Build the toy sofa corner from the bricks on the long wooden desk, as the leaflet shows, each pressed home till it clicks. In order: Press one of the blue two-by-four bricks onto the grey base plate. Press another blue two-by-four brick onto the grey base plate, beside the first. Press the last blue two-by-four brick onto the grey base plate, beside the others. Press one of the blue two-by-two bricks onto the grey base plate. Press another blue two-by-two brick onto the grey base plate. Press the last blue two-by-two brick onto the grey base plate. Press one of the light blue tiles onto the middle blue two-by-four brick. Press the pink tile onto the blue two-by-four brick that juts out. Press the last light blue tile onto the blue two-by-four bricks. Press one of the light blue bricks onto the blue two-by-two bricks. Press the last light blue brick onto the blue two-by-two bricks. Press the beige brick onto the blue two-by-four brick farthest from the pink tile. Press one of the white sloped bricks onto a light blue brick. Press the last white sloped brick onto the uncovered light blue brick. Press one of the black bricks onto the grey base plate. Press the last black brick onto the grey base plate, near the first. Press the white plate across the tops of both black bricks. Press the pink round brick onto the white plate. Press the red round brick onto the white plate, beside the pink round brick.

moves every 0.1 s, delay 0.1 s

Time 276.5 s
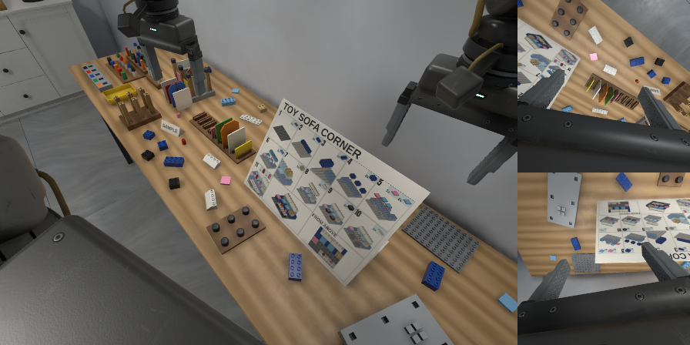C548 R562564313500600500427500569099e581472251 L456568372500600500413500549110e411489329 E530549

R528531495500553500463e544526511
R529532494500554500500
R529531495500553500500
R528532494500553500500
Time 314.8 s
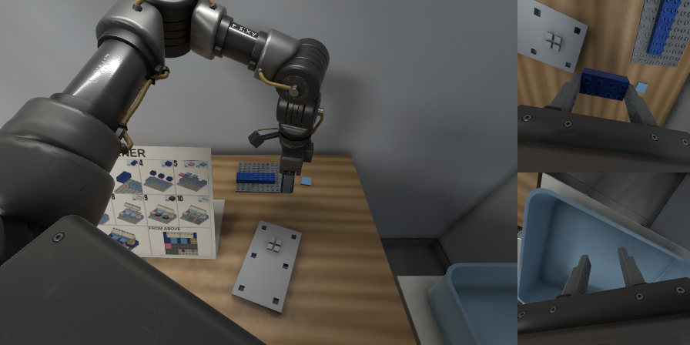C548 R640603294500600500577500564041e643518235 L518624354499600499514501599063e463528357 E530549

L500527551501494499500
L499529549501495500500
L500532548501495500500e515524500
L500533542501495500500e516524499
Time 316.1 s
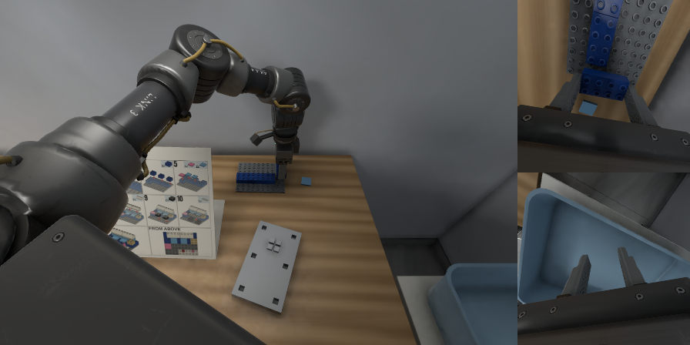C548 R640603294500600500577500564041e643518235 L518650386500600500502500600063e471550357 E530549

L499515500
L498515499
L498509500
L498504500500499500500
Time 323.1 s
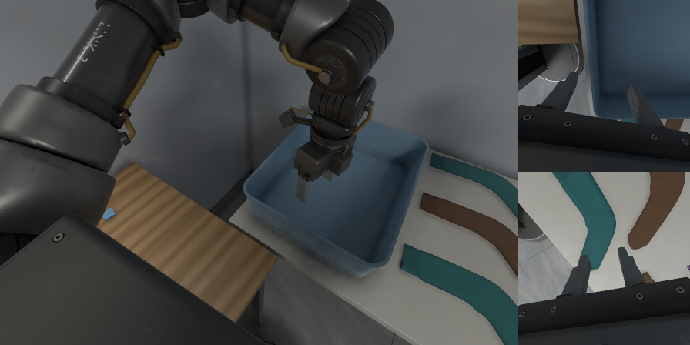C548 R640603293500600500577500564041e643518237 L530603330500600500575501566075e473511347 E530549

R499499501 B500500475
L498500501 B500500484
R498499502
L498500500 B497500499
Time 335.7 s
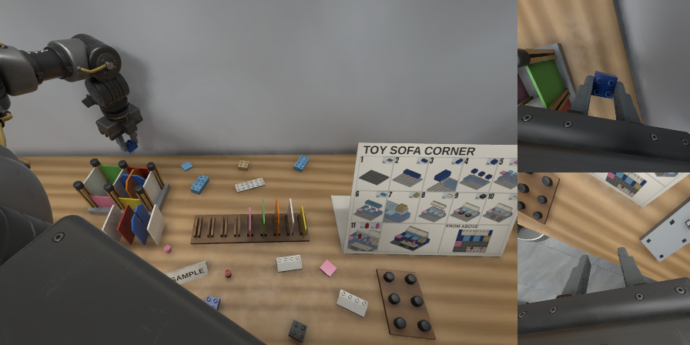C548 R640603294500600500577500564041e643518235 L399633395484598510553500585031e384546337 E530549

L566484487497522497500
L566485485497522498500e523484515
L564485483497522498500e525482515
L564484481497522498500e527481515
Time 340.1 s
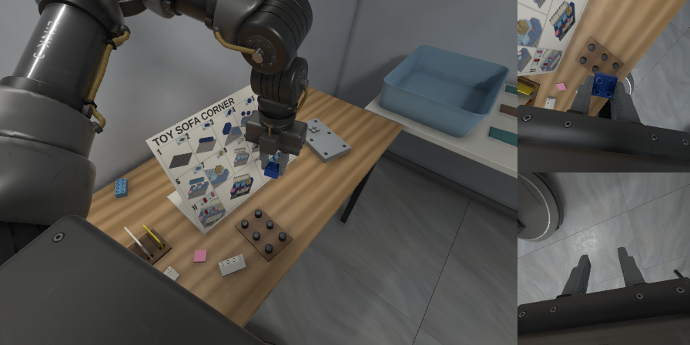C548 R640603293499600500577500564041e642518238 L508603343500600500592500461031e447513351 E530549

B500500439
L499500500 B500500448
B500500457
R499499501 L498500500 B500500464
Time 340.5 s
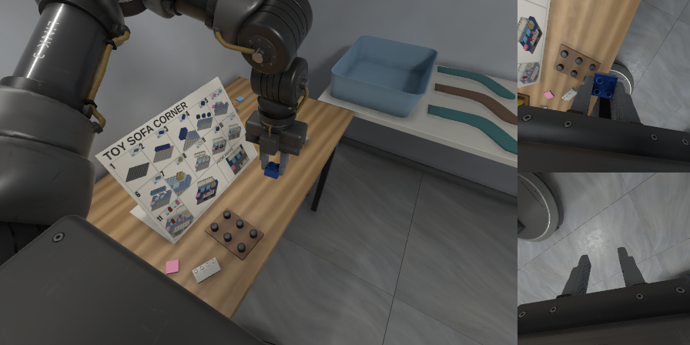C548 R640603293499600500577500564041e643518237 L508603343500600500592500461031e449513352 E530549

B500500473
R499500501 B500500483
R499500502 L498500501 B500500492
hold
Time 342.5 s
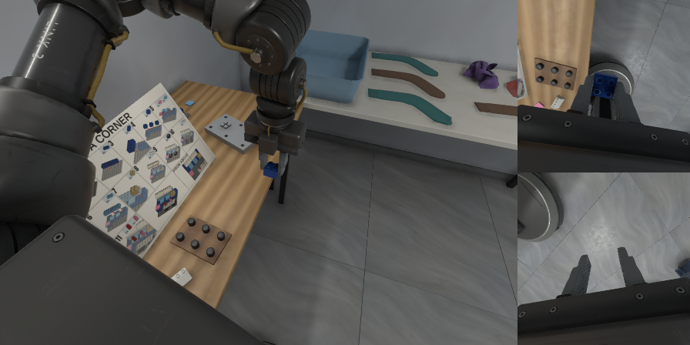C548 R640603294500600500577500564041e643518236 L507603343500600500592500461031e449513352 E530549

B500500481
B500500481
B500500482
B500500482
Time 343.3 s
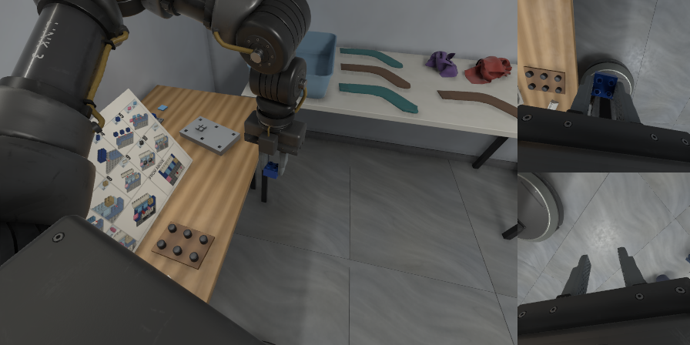C548 R640603294500600500577500564041e643518236 L507603343500600500592500461031e449513352 E530549

B500500486
B500500487
B500500487
B500500489
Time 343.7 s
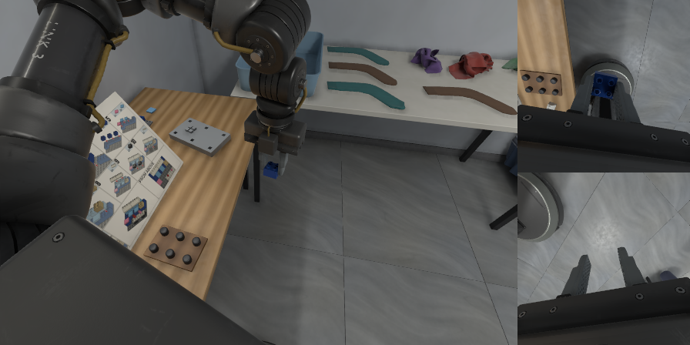C548 R640603294500600500577500564041e643518235 L507603343500600500592500461031e450513353 E530549

B500500490
B500500492
B500500493
B500500494
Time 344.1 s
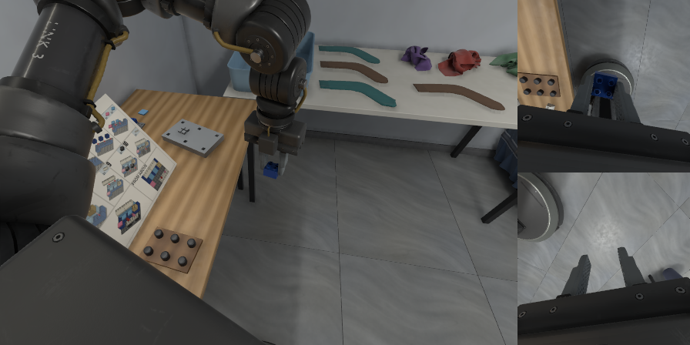C548 R640603294500600500577500564041e643518235 L507603343500600500592500461031e450513353 E530549

hold
B500500498
hold
hold
hold
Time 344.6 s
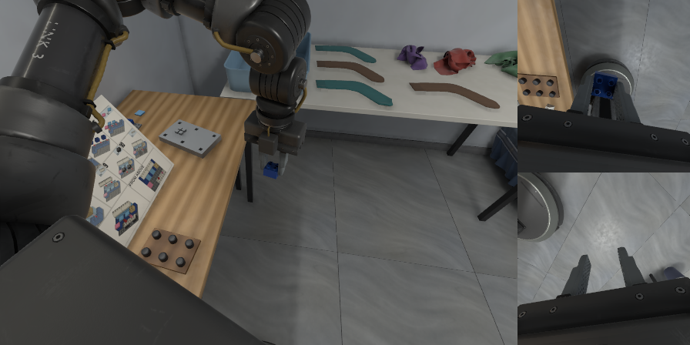C548 R640603294500600500577500564041e643518235 L507603343500600500592500461031e450513353 E530549

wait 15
B501500501
B506500505
B514500512
B524500520
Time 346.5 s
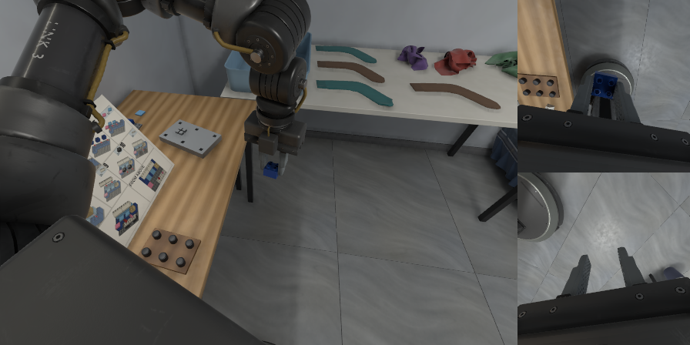C548 R640603294500600500577500564041e643518235 L507603343500600500592500461031e451513353 E530549

B532501527
R500501504 L500502503 B540501534
B547502538
B554502543
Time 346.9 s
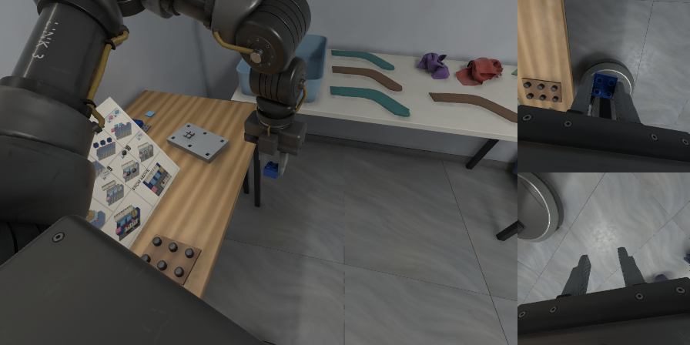C548 R640603294500600500577500564041e643518235 L507603343500600500592500461031e450513353 E530549

B560503549
L500501502 B564503552
R500501502 B568503555
R499500502 B571504557
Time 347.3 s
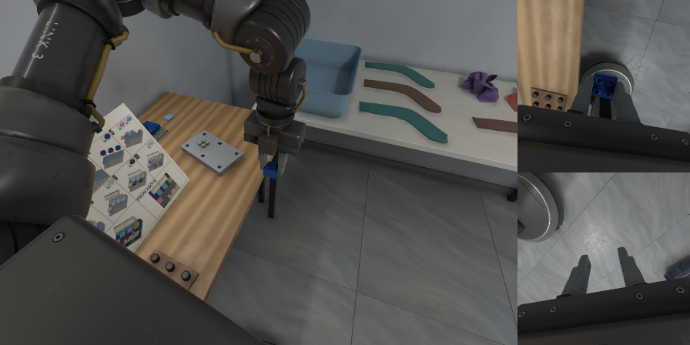C548 R640603294500600500577500564041e643518236 L507603343500600500592500461031e450513353 E530549

B573504561
B575505562
B574504559
B574504559
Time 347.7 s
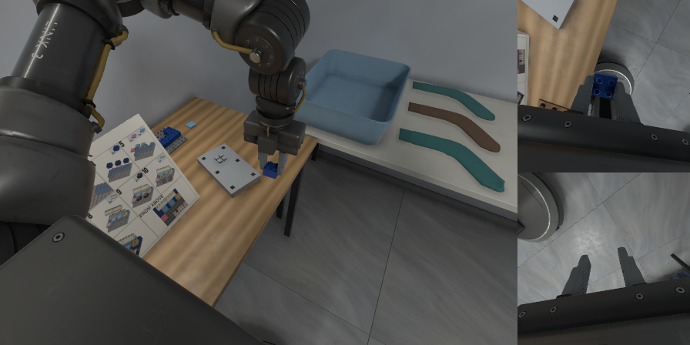C548 R640603294499600500577501564041e642518235 L507603343500600500592500461031e450513353 E530549

B572504557
L499499499 B568504557
B562504551
B557503546
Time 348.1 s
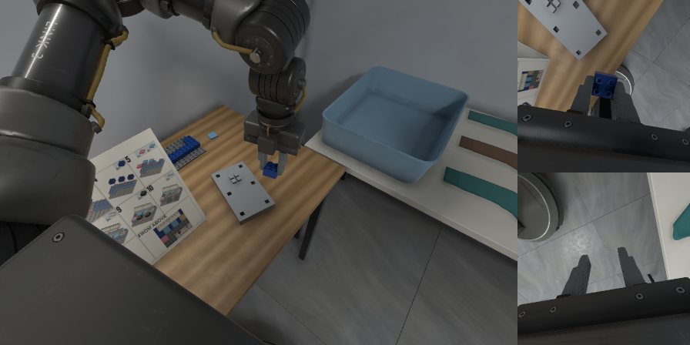C548 R640603294499600500577501564041e642518235 L507603343500600500592500461031e449513352 E530549

B552502540
B545502534
R501500498 B536502530
B529501524
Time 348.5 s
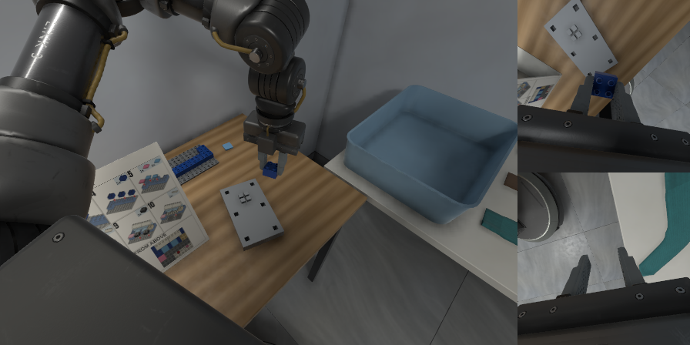C548 R640603294500600499577501564041e642518235 L507603343500600499592500461031e450513352 E530549

L499499499 B520501514
R499498496 B511501508
B503501508
B500501517
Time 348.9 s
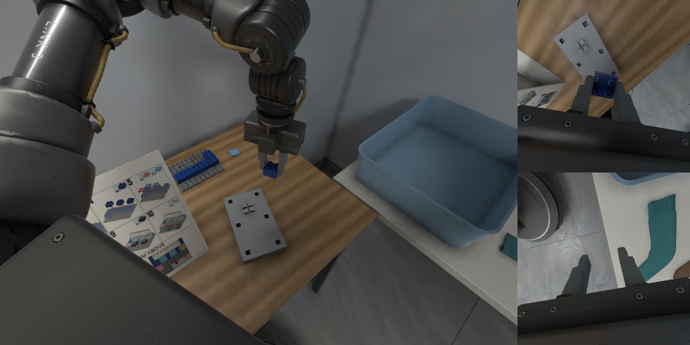C549 R640603294500600499577501564041e643518234 L507603343500600499592500461031e450513352 E530549

R499499499 B500501535
R497499503 B500501553
R497500505 L497502503 B500501564
B500501569
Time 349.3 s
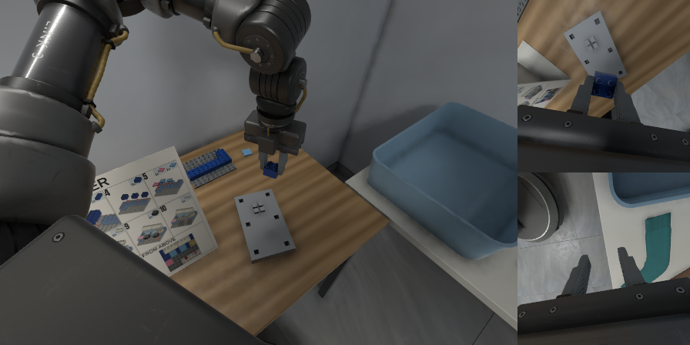C548 R640603294499600500577500564041e642518236 L507603343500600500592500461031e450513353 E530549

R499499500 B500501569
B499501563
L500499499 B499501551
R501500499 B499501535
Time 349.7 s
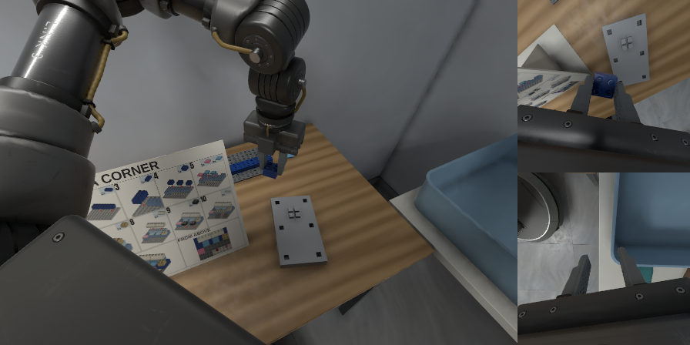C548 R640603294500600500577500564041e643518235 L507603343500600500592500461031e450513353 E530549

B500501518
R502501498 L502500499
R502501497 L503499498
hold
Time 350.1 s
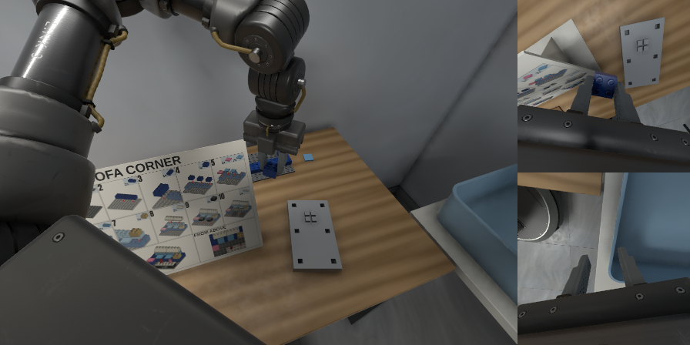C548 R640603294500600500577500564041e643518235 L507603343500600500592500461031e450513352 E530549

hold
hold
hold
hold
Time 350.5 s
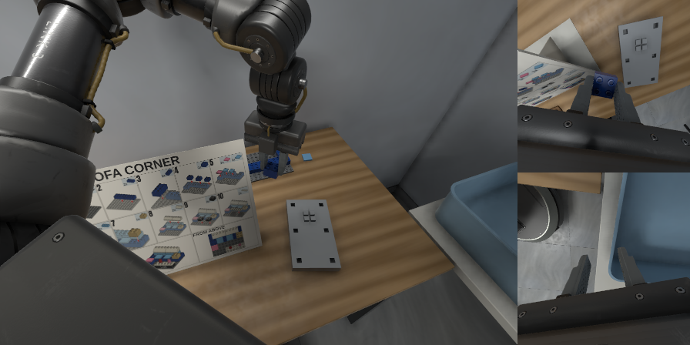C548 R640603294500600500577500564041e643518235 L507603343500600500592500461031e450513353 E530549

hold
L503505507501497500500 B500500500
L506512516502493499500
L510521528503489499500
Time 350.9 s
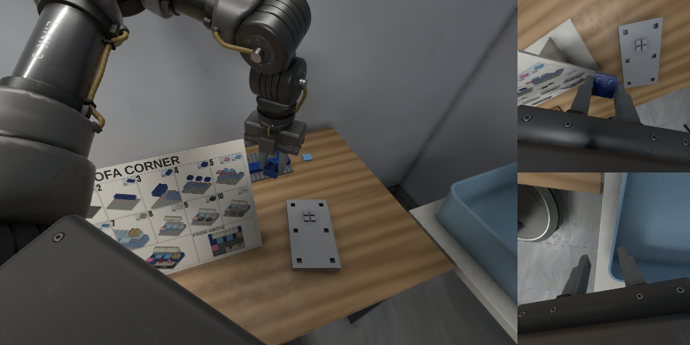C548 R640603294500600500577500564041e643518235 L508603344500600500593500462031e451513353 E530549

L513527537505486498500
L515530541506484499500
L515531542506483499500
L516531543506482499500
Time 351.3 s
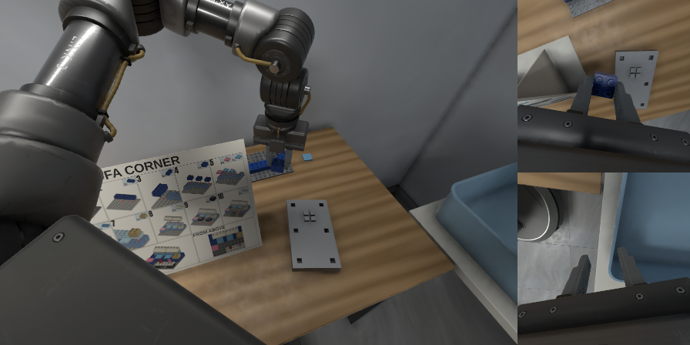C548 R640603294500600500577500564041e643518235 L512613357501600505598500479031e455521355 E530549

L516531543506482499500e523522502
L515532543507483500500
L515533543507483500500
L514534541506483500500
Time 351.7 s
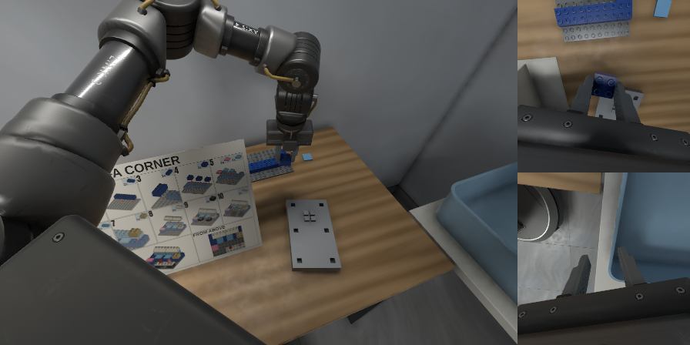C548 R640603294500600500577500564041e643518235 L519626374499599513600501504031e465531357 E530549

L514535539506484500500
L512535534505486500500
L509533528505489501500
L506528517503493500500
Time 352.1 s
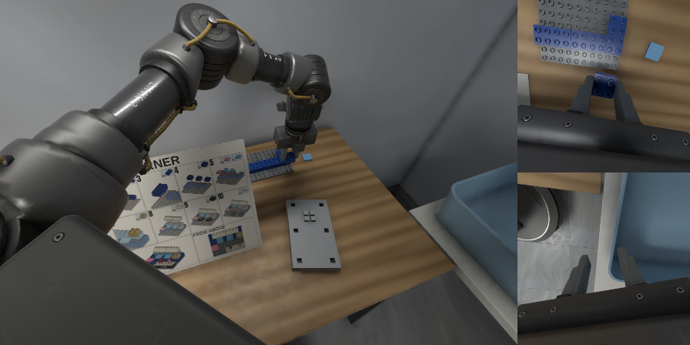C548 R640603294500600500577500564041e643518235 L524640390495598519597500525031e477544355 E530549

L503522508502497500500
L500512502
hold
hold
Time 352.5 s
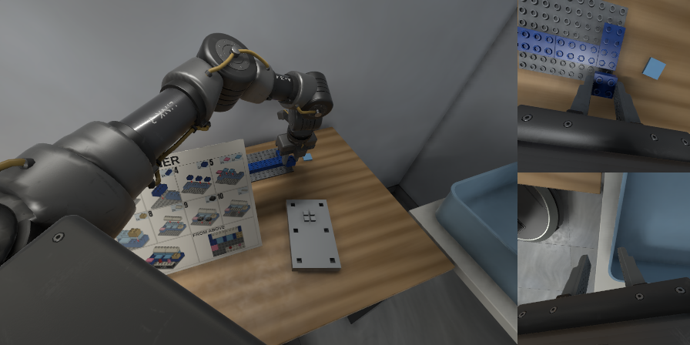C548 R640603294500600500577500564041e643518235 L525649394493597521595500531031e483552353 E530549

hold
hold
L500508501500499500500
L500515502
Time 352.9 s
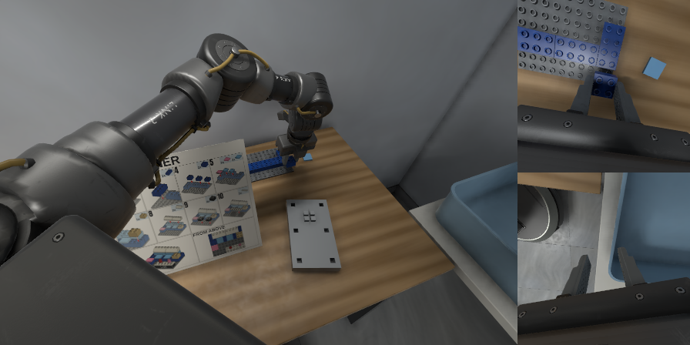C548 R640603294500600500577500564041e643518235 L525649394493597522595500531031e483552353 E530549

L499516502
L499509503
L499505502
L499503501
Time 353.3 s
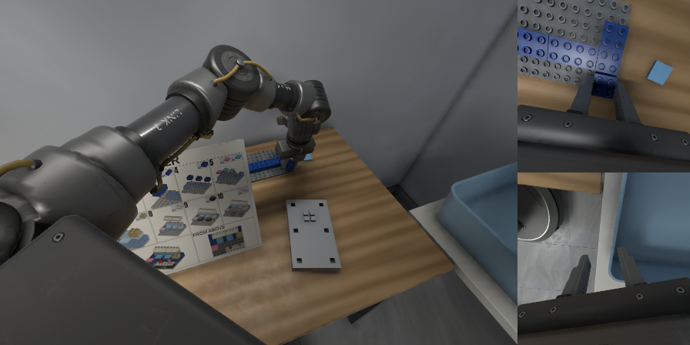C548 R640603294500600500577500564041e643518235 L525654395493597521595500532031e484556352 E530549

L500504500
L500504500
L500505499
L500504500
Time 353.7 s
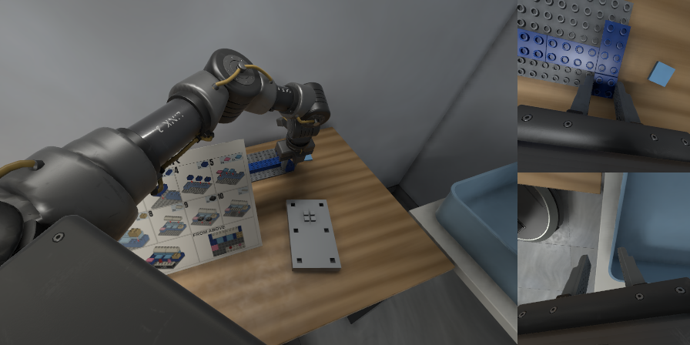C548 R640603294500600500577500564041e643518235 L525656395493597521595500532031e485558352 E530549

L500506499
L500508499
L500508499499500500500
hold
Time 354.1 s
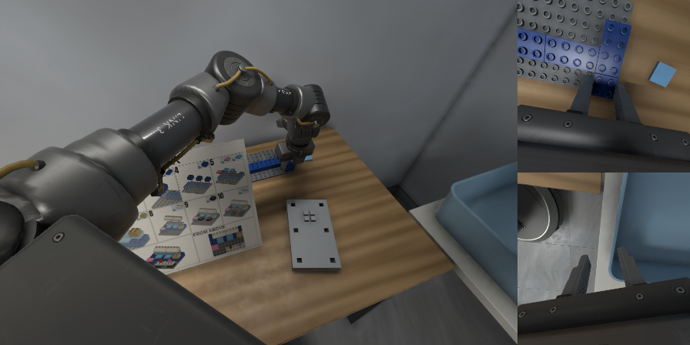C548 R640603294500600500577500564041e643518235 L525656396493597522595500532031e485558352 E530549

hold
L500502499
L500500499499500500512
hold
L500499500
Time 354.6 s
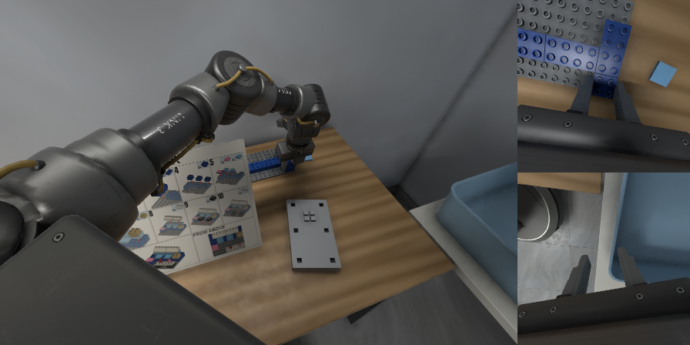C548 R640603294500600500577500564041e643518235 L525656395493597521595500532033e485558352 E530549

hold
L500497500
L500490500
L500479498500501500500
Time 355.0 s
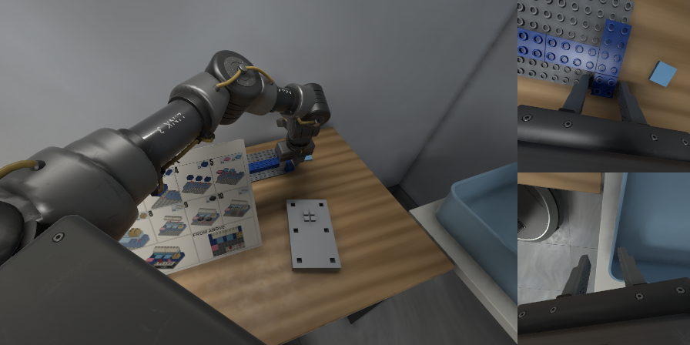C548 R640603294500600500577500564041e643518235 L525656395493598521595500532043e485558352 E530549

Re500500500 L499467488499505499500e485468508
L498462474498510499500
L497464462497515500500
L497470454496518500500
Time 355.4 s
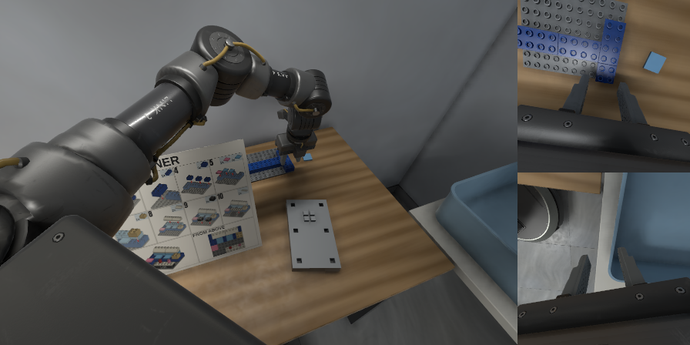C548 R640603294500600500577501564041e643518235 L525645391495598520597500526043e479547354 E530549

L496477450496520500500
L496481447495521500500
L496483446495521500500
L496484446495521501500e492481499
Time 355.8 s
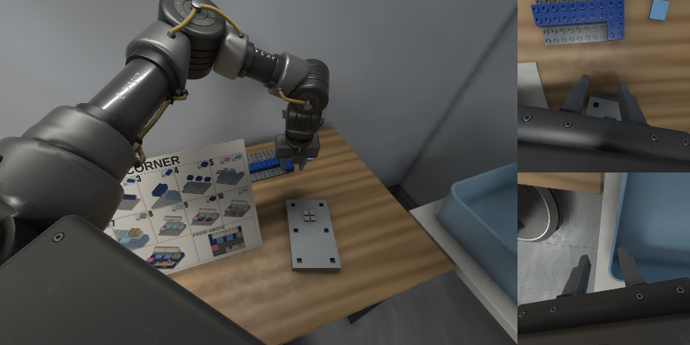C548 R640603294500600500577501564041e643518235 L524635372500599517600500500043e470537356 E530549

L496485446495521501500e498482497
L496485445495522502500
L496485444495522502500
L496485445495522502500
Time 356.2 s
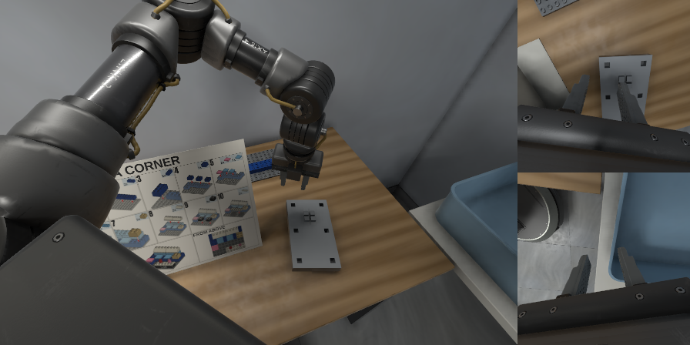C548 R640603294500600500577500564041e643518235 L522628350503599511596500471043e469530356 E530549

L496485446495521502500
L495486446496521503500
L495487450496520503500e519485489
L496488456496518503500
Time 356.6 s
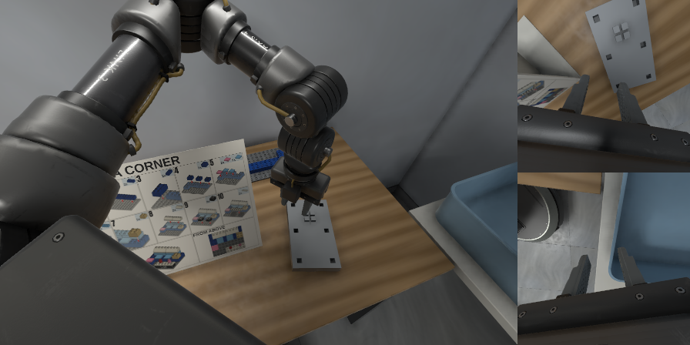C548 R640603294500600500577500564041e643518235 L521622328502600504583500444043e473525353 E530549

L497490466497513502500
L498493476498509501500
L498497487499505501500
hold
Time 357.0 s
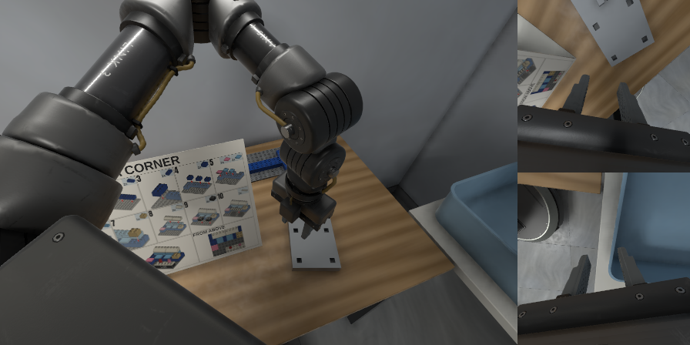C548 R640603294500600500577500564041e643518235 L520618315500600501570500429043e479520350 E530549

hold
hold
B500500502
L500500500 B500500508
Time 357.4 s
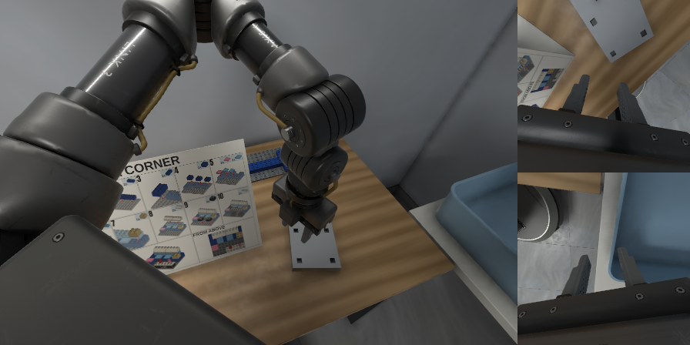C548 R640603294500600500577500564041e643518235 L519618313500600500569500428043e480520349 E530549

B500500518
B500500529
R498500502 B500500539
L498500501 B500500547
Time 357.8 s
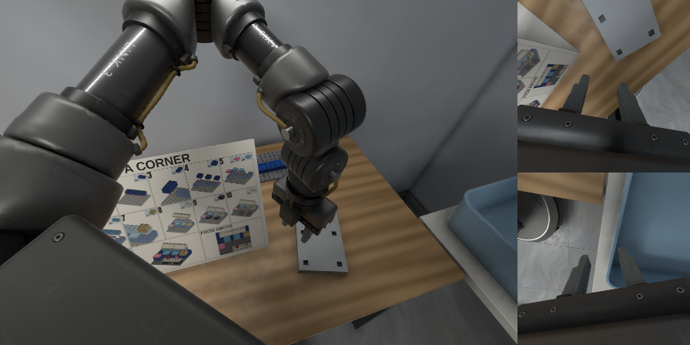C548 R640603294499600500577500564041e643518233 L519618313499600500569501428043e481520350 E530549

B500500555
B500500563
R499499501 B500500568
B500500574
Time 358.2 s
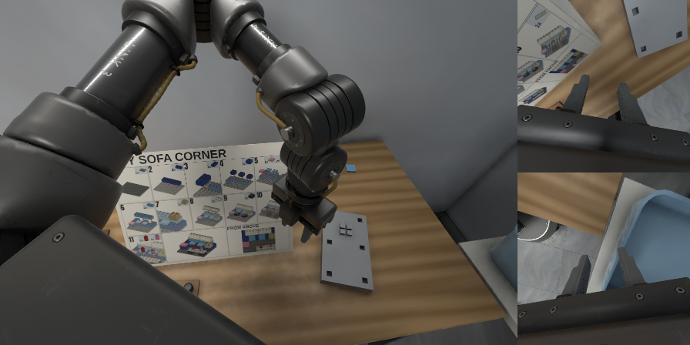C548 R640603294500600500577500564041e643518232 L519618313500600500569500428043e483520350 E530549

B500500579
B500500582
L499500500 B499500585
B499500585
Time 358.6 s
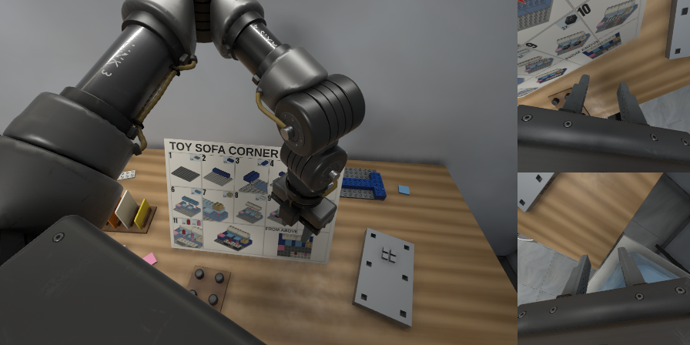C548 R640603294500600500577501564041e643518231 L519618313500600500569500428043e483520349 E530549

B500500585
B500500584
B500500583
B500500579
